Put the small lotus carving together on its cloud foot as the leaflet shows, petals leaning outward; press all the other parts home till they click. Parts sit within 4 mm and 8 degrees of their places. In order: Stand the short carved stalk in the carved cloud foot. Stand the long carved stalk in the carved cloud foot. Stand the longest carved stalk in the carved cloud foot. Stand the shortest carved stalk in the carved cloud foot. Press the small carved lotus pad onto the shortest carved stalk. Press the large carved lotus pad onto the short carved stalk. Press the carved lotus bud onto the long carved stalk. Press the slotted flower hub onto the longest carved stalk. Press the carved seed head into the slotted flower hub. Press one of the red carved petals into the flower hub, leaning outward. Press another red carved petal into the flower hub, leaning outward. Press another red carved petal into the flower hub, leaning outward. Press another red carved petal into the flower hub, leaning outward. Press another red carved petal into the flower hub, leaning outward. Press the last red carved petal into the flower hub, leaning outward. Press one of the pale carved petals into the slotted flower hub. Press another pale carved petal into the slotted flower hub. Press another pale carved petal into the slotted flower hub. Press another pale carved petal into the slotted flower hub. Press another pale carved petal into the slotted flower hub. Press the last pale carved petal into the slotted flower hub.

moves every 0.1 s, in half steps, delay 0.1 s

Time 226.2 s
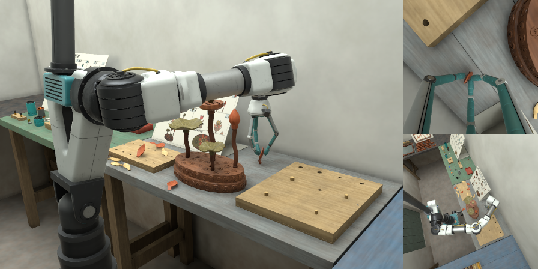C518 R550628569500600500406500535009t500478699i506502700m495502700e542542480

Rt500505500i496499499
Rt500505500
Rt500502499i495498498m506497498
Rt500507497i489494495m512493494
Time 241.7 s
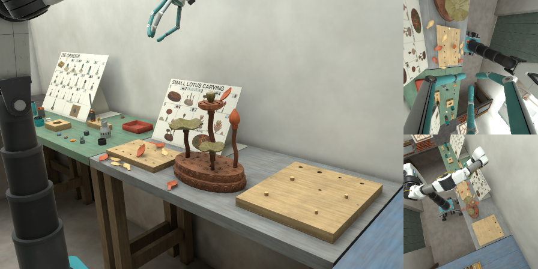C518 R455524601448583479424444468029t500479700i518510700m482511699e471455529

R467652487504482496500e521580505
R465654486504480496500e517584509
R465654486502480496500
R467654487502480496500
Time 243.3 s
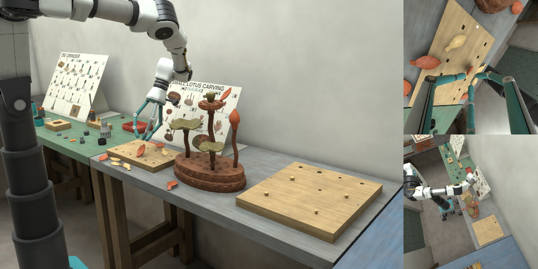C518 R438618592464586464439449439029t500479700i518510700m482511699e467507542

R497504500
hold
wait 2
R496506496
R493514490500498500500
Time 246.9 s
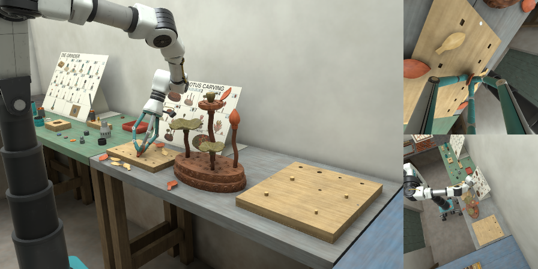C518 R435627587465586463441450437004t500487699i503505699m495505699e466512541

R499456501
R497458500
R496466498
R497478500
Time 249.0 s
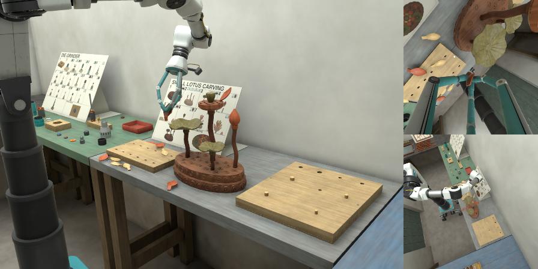C518 R468583574475586455459448425004t500487699i503504699m495504699e478483526

R612408454491474502500
R614412452493474504500
R614414452493474504500
R604426456493476504500
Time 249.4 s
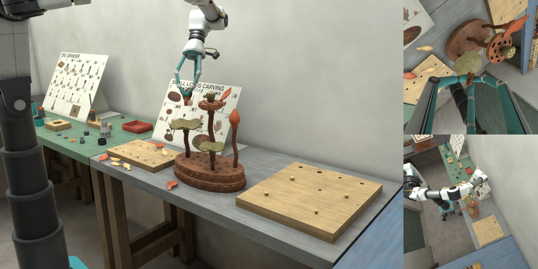C518 R487568566480584449471445421003t500487699i503504699m495504699e479476522

R589442461493478501500
R563470472494484500500
R540494482497488500500
R522510491
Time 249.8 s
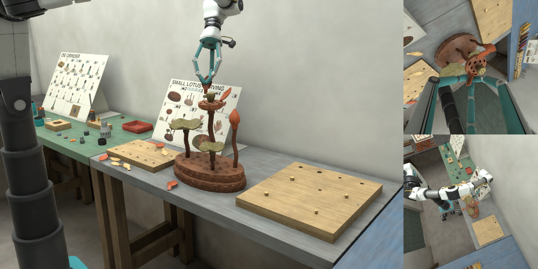C518 R504559559485582444482442420003t500487699i503504699m495504699e479473521

R507516496
R500512500
hold
hold
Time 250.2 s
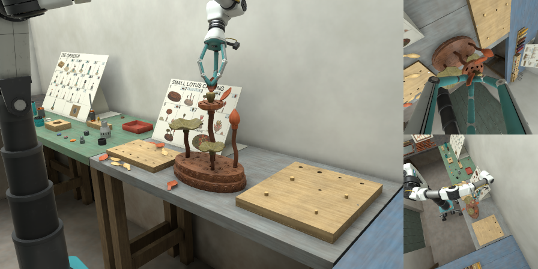C518 R507561558486581444484442420003t500487699i503504699m495504699e479474522

hold
hold
hold
hold
R494498500
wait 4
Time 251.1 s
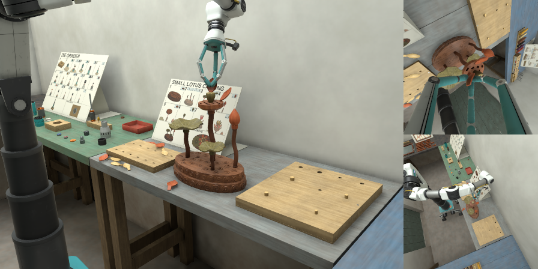C518 R506561558487581443484442420003t500487699i503504699m495504699e479474522

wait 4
R497500500
R501502501
R503506503497498500500
R504506504
R504508504
R506506503497498500500
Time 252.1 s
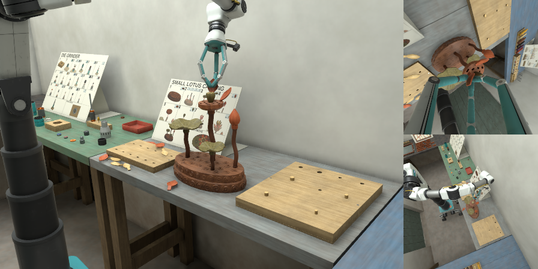C518 R507562558487581443485441421003t500487699i503504699m495504699e479475523

R503508500
R499508499
R494508497
R492506494
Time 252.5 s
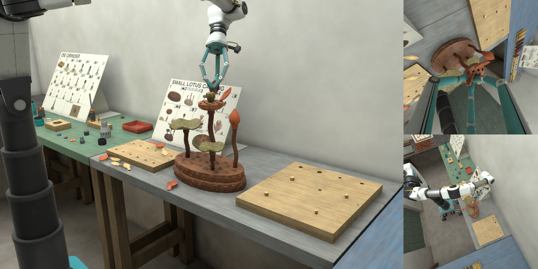C518 R508563559487580442485440421003t500487699i503504699m495504699e478477525

R493506495
R494508497
R497512500
R497512500
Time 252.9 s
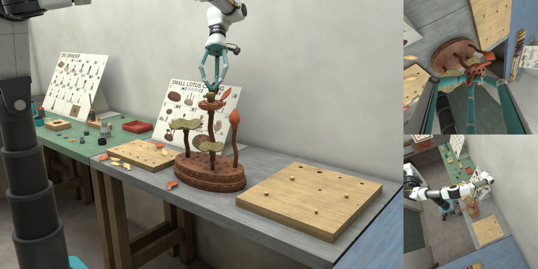C518 R508565558487580442485440421003t500487699i503504699m495504699e479477524

R497512500
hold
hold
hold
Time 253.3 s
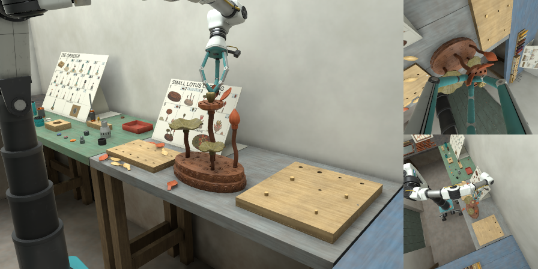C518 R508567558487580441485440421003t500487699i503504699m495504699e479479525

R496498501t500512496i486490493m514491494
R496496501t500505498i494495497m506496497
Rt500499500i501500500m499500500
Rt500499500i501501500m499501500
R497494503t500499500i501501500m499501500
R497492503t500498500i502501500m498501500e497500508
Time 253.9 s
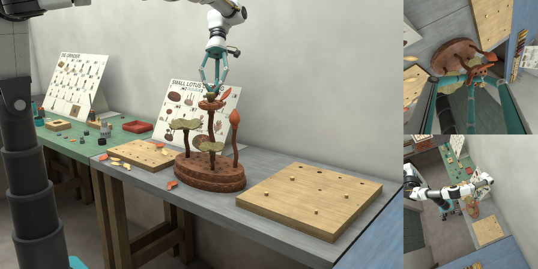C518 R508567558487580442485440421007t500485699i505505699m494505699e478479525

R498484507t500496500i503501500m497501500e494494511
R500476511t500494500i510504500m492504500
R501468516t500496500m492504500
R501464518t500499500
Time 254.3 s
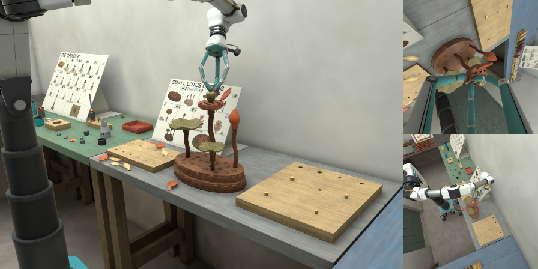C518 R508565559487580442485440421016t500480699i509507699m490507699e478477526

R499464517t500503500
R498466515i501500500
R500474511
R498482507
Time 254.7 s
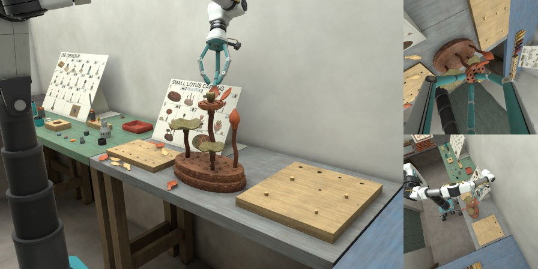C518 R509559562487580442485440421024t500481699i516510699m484510699e476475529

hold
hold
hold
hold
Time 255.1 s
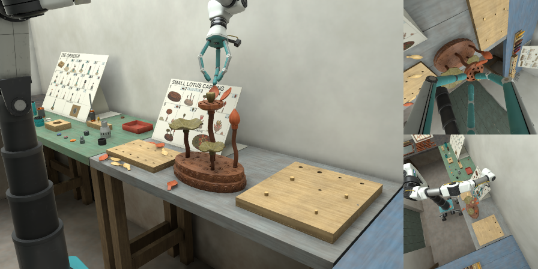C518 R509558563487580442485440421024t500482699i516510699m484510699e476475529

R494490497501502499500t500494500i506503500m494503500
R490482495502506496500t500492500i507503500m493503500
R477474483506518486500i506503500
R462472470510530475500
R441480454516548464500
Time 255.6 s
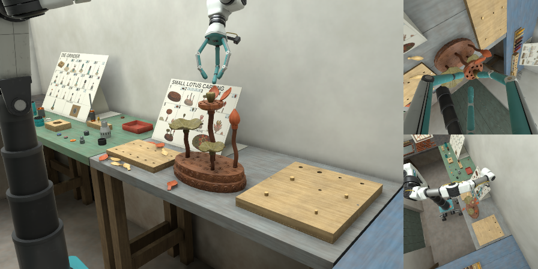C518 R508555562488582444478442421039t500474699i522513700m478513699e477473527

R426496440520562457500
R414522433523574454500
R409542431526580454500e522498341
R407560431527584459500e518528339
